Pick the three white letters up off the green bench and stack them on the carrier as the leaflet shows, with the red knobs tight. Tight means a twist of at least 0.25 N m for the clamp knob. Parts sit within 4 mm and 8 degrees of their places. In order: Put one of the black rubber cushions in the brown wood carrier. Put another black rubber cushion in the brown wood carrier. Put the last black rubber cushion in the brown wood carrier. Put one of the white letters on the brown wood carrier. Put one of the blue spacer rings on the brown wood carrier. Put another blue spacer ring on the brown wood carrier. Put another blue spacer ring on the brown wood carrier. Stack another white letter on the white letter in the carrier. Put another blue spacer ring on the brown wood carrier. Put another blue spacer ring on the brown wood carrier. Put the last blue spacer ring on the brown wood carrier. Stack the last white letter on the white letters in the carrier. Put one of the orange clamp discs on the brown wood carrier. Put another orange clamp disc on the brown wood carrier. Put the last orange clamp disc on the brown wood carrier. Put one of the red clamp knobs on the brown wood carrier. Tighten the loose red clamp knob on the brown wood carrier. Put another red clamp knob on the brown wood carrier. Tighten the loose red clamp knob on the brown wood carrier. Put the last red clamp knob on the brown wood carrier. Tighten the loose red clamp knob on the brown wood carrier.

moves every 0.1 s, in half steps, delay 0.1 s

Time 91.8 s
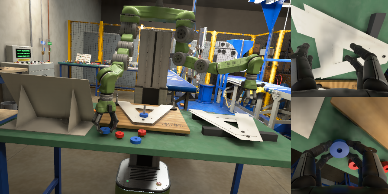C512 R457590471500600500583500555032t519476646i518524646m482524646r482476646e462513548 L659560538500600500497500400102t517535651i518417642m482417642r482523647e598510584

R563446537
R578454547
R586460553
R590464557
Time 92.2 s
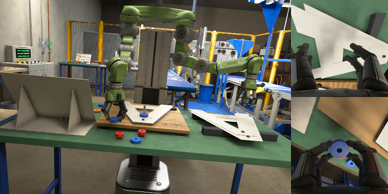C512 R469578478500600499583500555032t519476646i518524646m482524646r482476646e467518556 L659559538500600500497500400102t517535651i518417642m482417642r482523647e598510584

R590468557
R589472556
R589474558
R589474558
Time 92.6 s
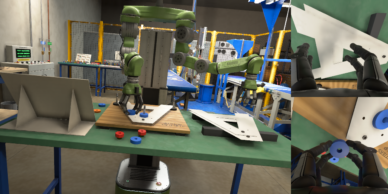C512 R491570491500600499583500555032t519476646i518524646m482524646r482476646e476522568 L659560538500600500497500400102t517535651i518417642m482417642r482523647e598510584

R592474558
R592474558
R591474560
R589474558
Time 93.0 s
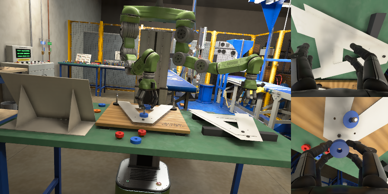C512 R508565502500600499583500555032t519476646i518524646m482524646r482476646e481522573 L659560538500600500497500400102t517535651i518417642m482417642r482523647e598510584

R589476558
R583476556500500500500
R573480550
R553490537
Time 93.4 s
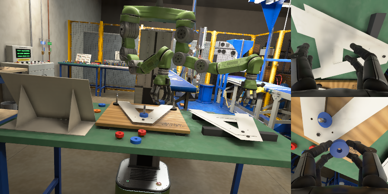C512 R527560514500600499583501555032t519476646i518524646m482524646r482476646e487521577 L659560538500600500497500400102t517535651i518417642m482417642r482523647e598510584

R531496522
R513500510
R502500504
hold
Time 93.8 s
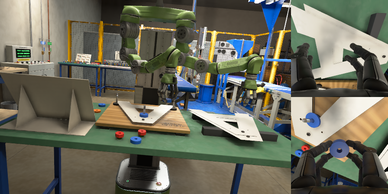C512 R535559520500600499583501555032t519476646i518524646m482524646r482476646e491520579 L659560538500600500497500400102t517535651i518417642m482417642r482523647e598510584

hold
hold
B494502500
B483506501
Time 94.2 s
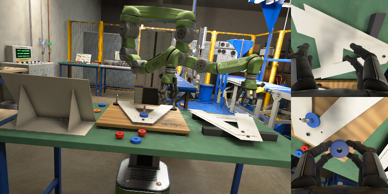C512 R535559520500600499583500555032t519476646i518524646m482524646r482476646e491520579 L659560538500600500497500400102t517535651i518417642m482417642r482523647e598510584

B471509501
B460513501
B451516501
B444518502
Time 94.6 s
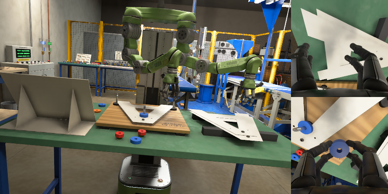C512 R540559533500600500583500556032t519476646i518524646m482524646r482476646e494520590 L664560552500600500497500400102t517535651i518417642m482417642r482523647e602510596

B440518502
B439519502
B441519502
B445517502
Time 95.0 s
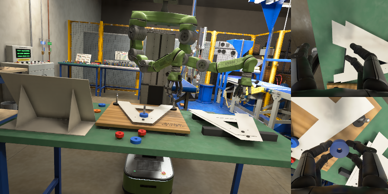C512 R550559560500600499583501556032t519476646i518524646m482524646r482476646e503520615 L673559580500600500498500400102t517535651i518417642m482417642r482523647e611510621

B451515501
B459513501
B469510501
B481506501
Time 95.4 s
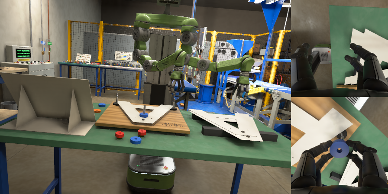C512 R557559580500600499582501557032t519476646i518524646m482524646r482476646e510520636 L680559600500600499499499400102t517535651i518417642m482417642r482523647e618510643

R495502493
hold
hold
hold
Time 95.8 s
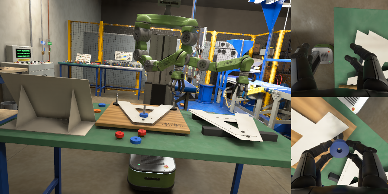C512 R557559583500600499582500557032t519476646i518524646m482524646r482476646e512520641 L681559603500600500499500400102t517535651i518417642m482417642r482523647e619510648

hold
hold
hold
hold
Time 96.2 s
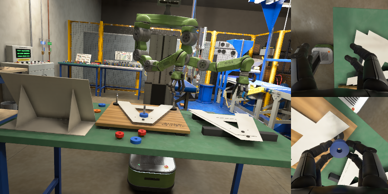C512 R558559583500600499582500557032t519476646i518524646m482524646r482476646e512520641 L681559603500600500499500400102t517535651i518417642m482417642r482523647e619510648

hold
hold
R493508499 L497498500
R489516501501502498500
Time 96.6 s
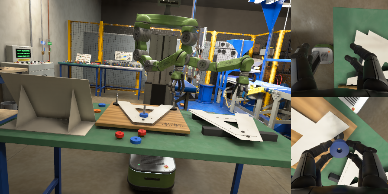C512 R557560582500600499582500557032t519476646i518524646m482524646r482476646e512521641 L681560602500600500499500400102t517535651i518417642m482417642r482523647e620510648

R490520503
R493520502i501482494m501481494r501517495
R496512502
hold
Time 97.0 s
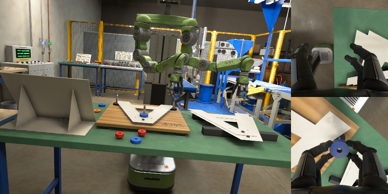C512 R556564582500600500583500556032t519476646i518524646m482524646r482476646e511523641 L681559603500600500499500400102t517535651i518417642m482417642r482523647e620510648

hold
hold
R501512506
R502526507
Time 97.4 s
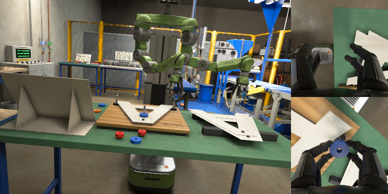C512 R556565582501600500583499556032t519476646i518524646m482524646r482476646e511524642 L681559603500600500499500400102t517535651i518417642m482417642r482523647e620510648

R501536506
R499540504
R498552503500500500500i501482494m501482494r501518494
R496560502
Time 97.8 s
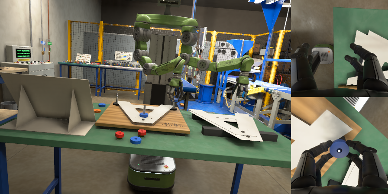C512 R557573583500600500583500556032t519476646i518524646m482524646r482476646e510527642 L681559603500600500499500400102t517535651i518417642m482417642r482523647e620510648

R498558503
R499544502i501482495m501482494r501518495
R499522502i501482495m501482494r501518495
R498506503i501482494m501482494r501518494
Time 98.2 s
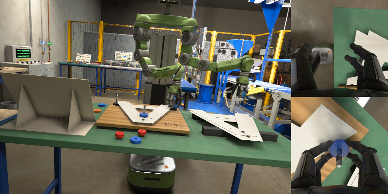C512 R557584583500600500583500556032t519476646i518524646m482524646r482476646e510530643 L681560603500600500499500400102t517535651i518417642m482417642r482523647e620510648

Ri501482494m501482494r501518494
Ri501482494m501482494r501518494
Rt499510497i501487496m501486496r501514496
Rt500503499i500495499m500495499r500505499
R496502502t500499500i500501500m500501500r500499500
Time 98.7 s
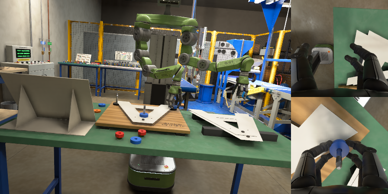C512 R557584583500600500583500556032t519475646i518524646m482524646r482476646e509531644 L681559603500600500499500400102t517535651i518417642m482417642r482523647e620510648

Rt500499500i500501500m500501500r500499500
R498498503t500498500i500502500m500501500r500498500
R499486502t500497500i500502500m500502500r500498500
R499470502t500494500i500506500m500506500r500494500
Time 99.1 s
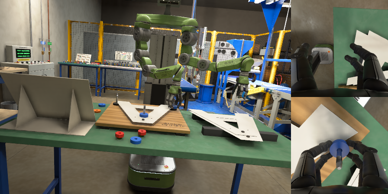C512 R556584583500600500583500556036t519474646i518526646m482526646r482474646e509531644 L681559603500600500499500400102t517535651i518417642m482417642r482523647e620510648

R499442502t500488500i500511500m500512500r500488500
R498422503t500485500i500516500m500516500r500484500
R493420502500498500500m500513500
R483430502502496501500
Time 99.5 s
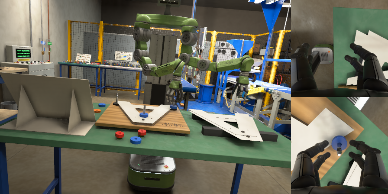C512 R556573583501600500583500556058t519462646i518536646m482536646r482463647e510528643 L681559603500600500499500400102t517535651i518417642m482417642r482523647e620510648

R459456500502496501500
R433478498502494501500
R407494498502492501500
R392498498500492500500
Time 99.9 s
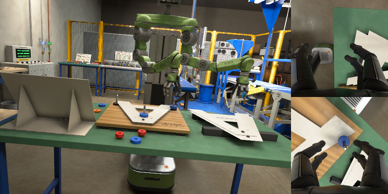C512 R549563583501600500581500559071t519456646i518543646m482544646r482456646e507524644 L681560603499600500499500400102t517535651i518417642m482417642r482523647e620510648

R387500497499490502500
R389502498500490503500
R389502498500490503500
R389502498500490503500
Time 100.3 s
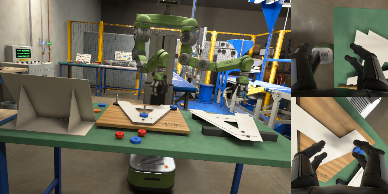C512 R525563581501600500577499564071t519456646i518544646m482544646r482456646e497525649 L681559603500600500499500400102t517535651i518417642m482417642r482523647e620510648

R386502499500490503500
R386502499502490501500
R386500501502492501500
R386500501499490502500
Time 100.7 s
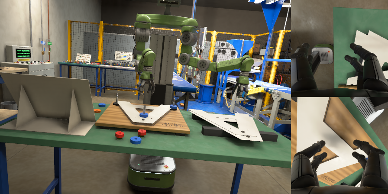C512 R502563580501600500572499570071t519456646i518544646m482544646r482456646e490524653 L681560603499600500499500400102t517535651i518417642m482417642r482523647e620510648

R385500506499490502500
R387498510500490503500
R388498515500490503500
R389498521500490503500
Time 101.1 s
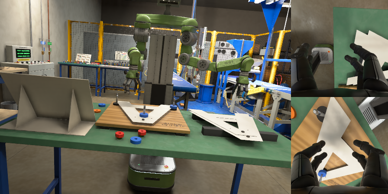C512 R478563581501600500566499575071t519456646i518544646m482544646r482456646e485522654 L681559603500600500499500400102t517535651i518417642m482417642r482523647e620510648

R391500528500490503500
R393504532500490503500
R396514537499492502500
R399526540499492502500
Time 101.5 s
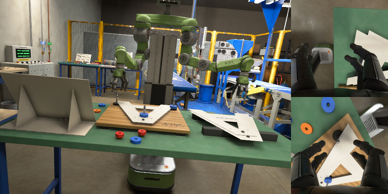C512 R454563586500600500561500580071t519456646i518544646m482544646r482456646e481521655 L681559603500600500499500400102t517535651i518417642m482417642r482523647e620510648

R406544538500490503500e482496506 Le500502500
R416560535500490503500e483504505
R431568529499492502500e483522502 Le501502498
R444568525499494502500
